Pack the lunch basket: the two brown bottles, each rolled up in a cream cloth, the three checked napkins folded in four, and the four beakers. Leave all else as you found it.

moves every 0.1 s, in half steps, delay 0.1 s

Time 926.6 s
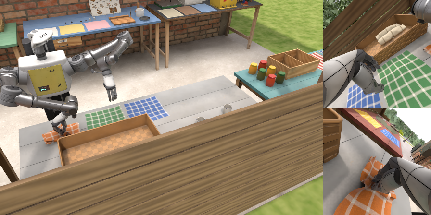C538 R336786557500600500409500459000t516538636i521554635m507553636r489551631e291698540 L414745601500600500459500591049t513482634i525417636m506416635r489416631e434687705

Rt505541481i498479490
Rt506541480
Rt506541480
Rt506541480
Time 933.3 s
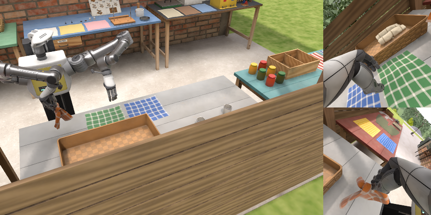C538 R337729553517598508410519460000t517539636i526551635m509553636r489551631e270657549 L414745601500600500459500591049t513482634i525417636m506416635r489416631e434687705

R500468494501500496500t505541480
Rt505541480
R497494500t505541480
Rt505541480
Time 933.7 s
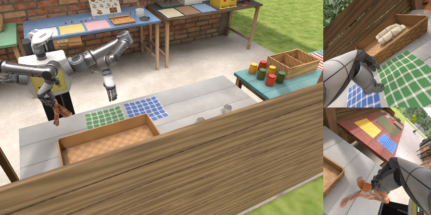C538 R338724552519598509411521460000t517539636i526551635m509553636r489551631e268656550 L414745601500600500459500591049t513482634i525417636m506416635r489416631e433687705

Rt505541480
Rt505541480
Rt505541480
Rt505541480
Rt505541480 B500505500
Rt505541480 B500515500
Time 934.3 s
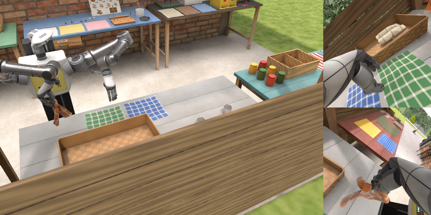C538 R338724552519598509411521460000t517539636i526551635m509553636r489551631e269656550 L414745601500600500459500591049t513482634i525417636m506416635r489416631e434687706

Rt505541480 B500527500
Rt505541480 B500537500
Rt505541480 B500546500
Rt505541480 B500553500
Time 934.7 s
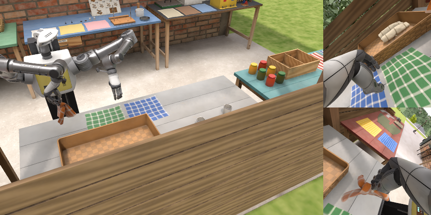C538 R351724558519598509411521460000t517539636i526551635m509553636r489551631e282656556 L427745606500600500459500591049t513482634i525417636m506416635r489416631e447687711

R499498502t505541480 B499559500
Rt505541480 B499563500
Rt505541480 B500566501
Rt505541480 B500566501
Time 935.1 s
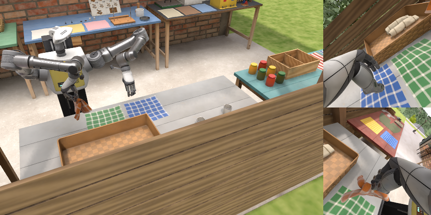C538 R374724569519598508411521460000t517539636i526551635m509553636r489551631e305656566 L451745617500600500459500591049t513482634i525417636m506416635r489416631e470687722

Rt505541480 B500563500
Rt505541480 B500558500
Rt505541480 B500553500
Rt505541480 B499545500
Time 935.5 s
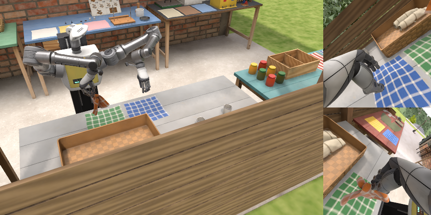C538 R397724579519598508411521460000t517539636i526551635m509553636r489551631e327656576 L473745627500600500459500591049t513482634i525417636m506416635r489416631e492687732

Rt505541480 B499536500
Rt505541480 B500526501
Rt505541480 B500515501
Rt505541480
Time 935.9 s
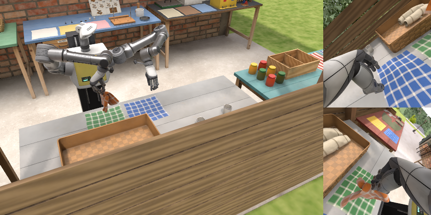C538 R408724584519598508411520459000t517539636i526551635m509553636r489551631e337656581 L484745632500600500459500591049t513482634i525417636m506416635r489416631e503687737

Rt505541480
Rt505541480
Rt505541480
Rt505541480
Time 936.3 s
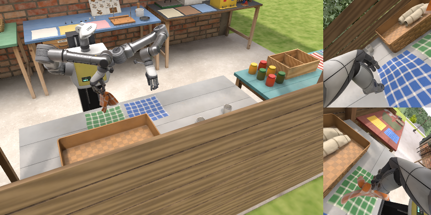C538 R407724583519598509411521460000t517539636i526551635m509553636r489551631e338656581 L483745632500600500459500591049t513482634i525417636m506416635r489416631e503687737

Rt505541480
Rt505541480
Rt505541480
Rt505541480
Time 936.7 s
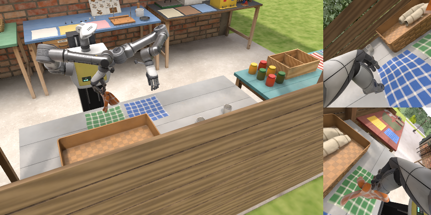C538 R407724583519598509411521459000t517539636i526551635m509553636r489551631e338656581 L484745632500600500458500591049t513482634i525417636m506416635r489416631e503687737

Rt505541480
Rt505541480
Rt505541480
Rt505541480
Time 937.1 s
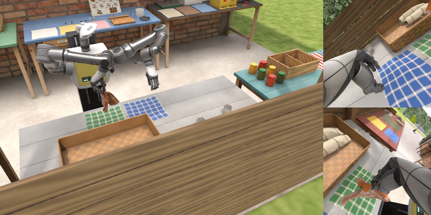C538 R407724584519598509411521459000t517539636i526551635m509553636r489551631e338656581 L484745632500600500459500591049t513482634i525417636m506416635r489416631e503687737

Rt505541480
Rt505541480
Rt505541480
Rt505541480
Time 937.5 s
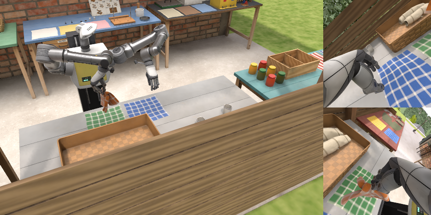C538 R407724584519598509411521459000t517539636i526551635m509553636r489551631e338656581 L484745632500600500459500591049t513482634i525417636m506416635r489416631e503687737

R497498495t505541480 L496498499
R498498480501500498500t505541480 L493498496
R500500463501500496500t505541480 L489496491
R501500446502500494500t505541480 L485496487
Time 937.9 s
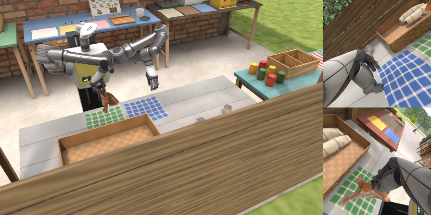C538 R408724580520598509411522460000t517539636i526551635m509553636r489551631e337657580 L483745631500600500459500591049t513482634i525417636m506416635r489416631e503687736

R500500438502500494500t505541480 L482496485
R502500436501500496500t505541480 L480496483
R502500436500500494500t505541480 L482494485
R502502436501500493500t505541480 L483494486
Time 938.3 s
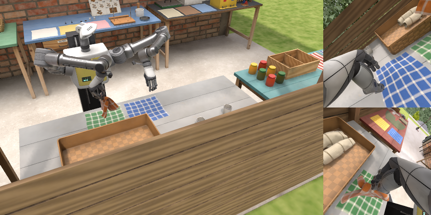C538 R409724566523597511412525460000t517539636i526551635m509553636r489551631e335661577 L480745628500600500458500591049t513482634i525417636m506416635r489416631e506688730

R500502435501500493500t505541480 L482496485
R499502436502502494500t505541480 L480496483
R497502435501502496500t505541480 L482496485
R499502436501500496500t505541480e506516492 L482494485
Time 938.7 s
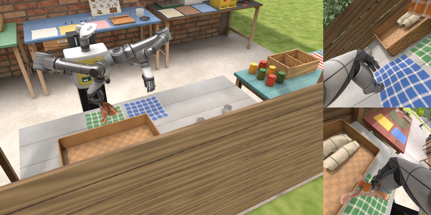C538 R409725553527596513413530461000t517539636i526551635m509553636r489551631e334665574 L476744624500600500458500591049t513482634i525417636m506416635r489416631e508688724

R499504436500500494500t505541480 L482494485
R500508438500500494500t505540480 L482496485
R500512438500500494500t505540480 L482496485
R500516438501500496500t505541480 L483496483
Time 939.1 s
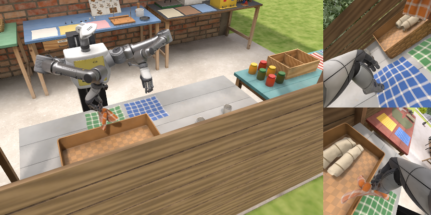C538 R410727539530594514414533461000t517539635i526551635m509553636r489551631e336669572 L473744621500600500458500591049t513482634i525417636m506416635r489416631e510689718

R499520439501500496500t505540480 L483496483
R498526441501500496500t505540480 L482496485
R493534450500500494500t505540480 L480496483
R487544463501500493500t505540480 L482494485
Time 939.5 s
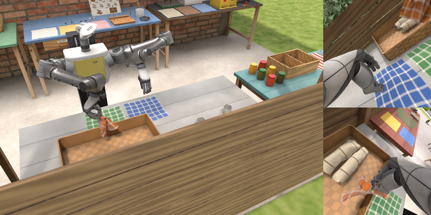C538 R410732527532593515415536462000t517539635i526551635m509553636r489551631e339676569 L470743617500600500459500591049t513482634i525417636m506416635r489416631e511689711

R484552476501500493500t505540480 L482496485
R482558487502500494500t505540480 L482496485
R485556496501500496500t505540480 L483496486
R490544499t505540480 L488496490
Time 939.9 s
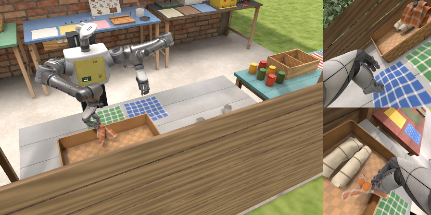C538 R408744523536592517416540462000t517539635i526551635m509553636r489551631e334682565 L467743614500600500458500591049t513482634i525417636m506416635r489416631e511690705

R494526500500500497500t505540480 L490496494
R496510502t505540481
Rt505540481
Rt505540480
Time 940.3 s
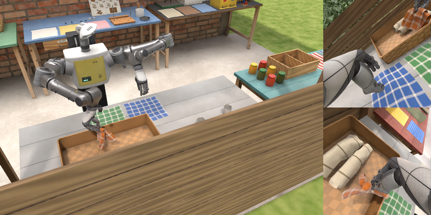C538 R407748523537591517417541462000t517539635i526551635m509553636r489551631e333683564 L466742613500600500459500591049t513482634i525417636m506416635r489416631e512690703

Rt505540480
Rt505540480
Rt505540481
Rt505540481 L496498502
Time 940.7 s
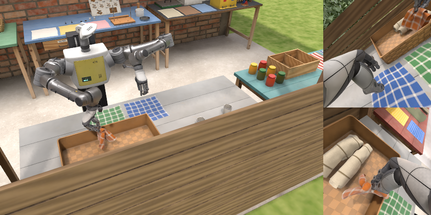C538 R407748523537591517417541462000t517539635i526551635m509554636r489551631e333683564 L466743613500600500459500591049t513482634i525417636m506416635r489416631e512690703

Rt505540481
Rt505540480
Rt505540480 L496498502
Rt505540480
Rt505540481
Rt505540481 L497498500
Rt505540481
Rt505540480
R503498503t505540480
R512498505t505540480
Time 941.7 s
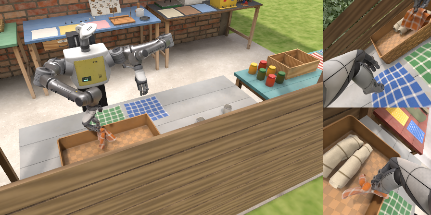C538 R408748523537591517417541462000t517539635i526551635m509553636r489551631e333683564 L466743613500600500459500591049t513482634i525417636m506416635r489416631e512690703

R522500505501502498500t505540481
R527502505t505540481
R525506505t505540481
R519512505500500497500t505540480
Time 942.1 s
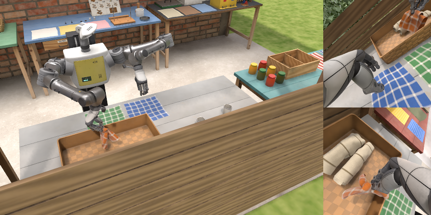C538 R413748524538591517417541463000t517539635i526552635m509554636r489551631e339685565 L466743613500600500459500591049t513482634i525417636m506416635r489416631e512690703

R506522502t505540480
R494528498t505540481
R482526493t505540481
R475520492t505540481
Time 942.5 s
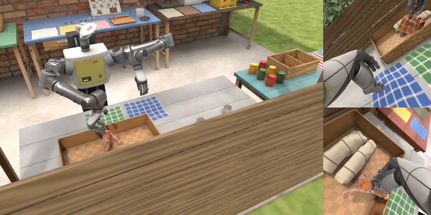C538 R413754523539591517417542463000t517539635i526552635m509554636r489551631e338688564 L466743613500600500459500591049t513482634i525417636m506416635r489416631e512690703

R469512490t505540480
R466508487t505540480
R466506487t505540481
R466506487t505540481
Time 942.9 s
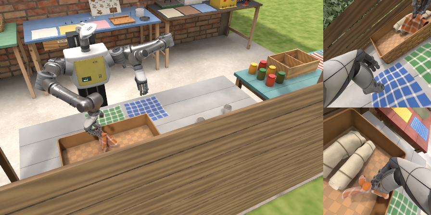C538 R407756521539591517417542463000t517539635i526551635m509553636r489551631e333689563 L466743613500600500459500591049t513482634i525417636m506416635r489416631e512690703

R468506489t505540481e483502496
R468508489t505540480e484500497
R468512489t505540480
R469514490t505540481
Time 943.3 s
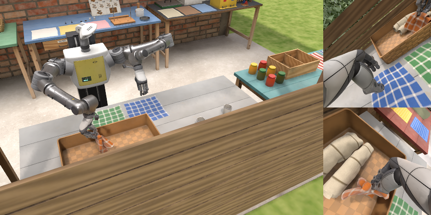C538 R401758518539591517417542463000t517539635i526551635m509553636r489551631e328688562 L466743613500600500459500591049t513482634i525417636m506416635r489416631e512690703

R469516490t505540481
R469516490t505540481
R469518490t505540480
R471518488t505540480
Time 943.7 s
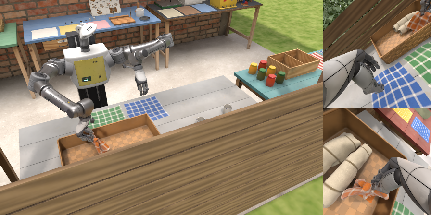C538 R395762516539591517417542463000t517539635i526551635m509553636r489551631e324690561 L466743613500600500459500591049t513482634i525417636m506416635r489416631e512690703

R472518490t505540481
R474520491t505540481
R474522491t505540481
R474522491t505540480
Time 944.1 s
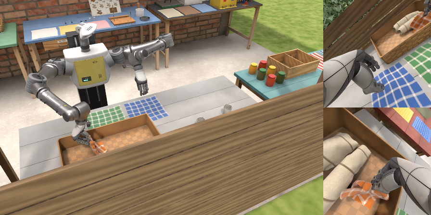C538 R390767513539591517417542463000t517539635i526552635m509554636r489551631e320692560 L466743613500600500459500591049t513482634i525417636m506416635r489416631e512690703

R475520492499500502500t505540480
R475522492t505540481
R477522493500500503500t505540481
R475524492500500503500t505540480
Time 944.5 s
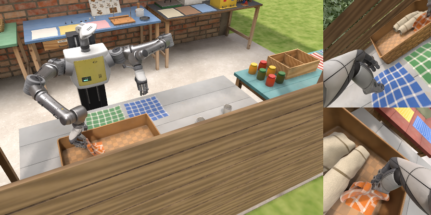C538 R386771511538591517417541463000t517539635i526552635m509554636r489551631e317694559 L466743613500600500459500591049t513482634i525417636m506416635r489416631e512690703

R478524492t505540480
R478524492499500502500t505540480
R480526493497500503500t505540481
R481526495497500503500t505540481
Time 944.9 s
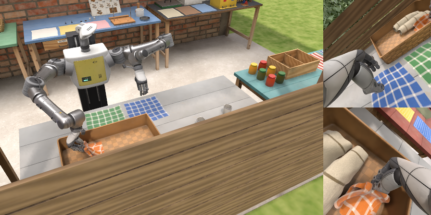C538 R381777509536592516416539463000t517539635i526551635m509553636r489551631e316697558 L466743613500600500459500591049t513482634i525417636m506416635r489416631e512690703

R481526495497500503500t505540480
R481526495499500504500t505540480
R485522496499500504500t505540480
R490514497497500503500t505540480
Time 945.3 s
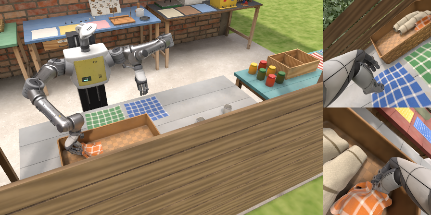C538 R378783508533593516415537462000t517539635i526551635m509553636r489551631e315699558 L466743613500600500459500591049t513482634i525417636m506416635r489416631e512690703

R493506499t505540480
Rt505540480
Rt505540481
Rt505540481
Rt505540480
Rt505540480
R500498503t505540480
Rt505540480
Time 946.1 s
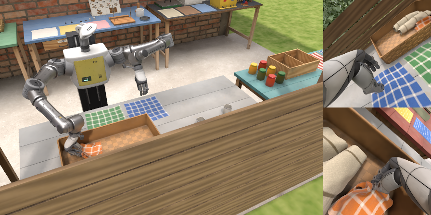C538 R377784508533593515415536462000t517539635i526551635m509553636r489551631e315699558 L466743613500600500459500591049t513482634i525417636m506416635r489416631e512690703

Rt505540480
Rt505540481
R499498502t505540481
Rt505540480
Rt505537483i494484492m497489494r500502500
Rt502519492i498498498m498501497r499509501
R497496500t499495498i499516501m498516499r500520501
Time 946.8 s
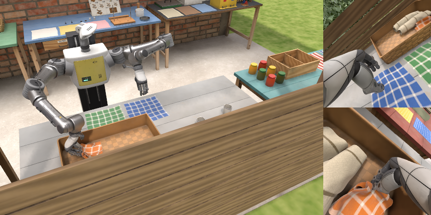C538 R378783508533593515415536462000t517540635i526553635m509555636r489554632e315699558 L466743613500600500459500591049t513482634i525417636m506416635r489416631e512690703

Rt497484500i500523501m499518500r500521500
R497496500499500502500t497479500i499522499m498515499r500514499
Rt498487500i499513499m499511500r500508499
Rt500497499i499504499m499506500
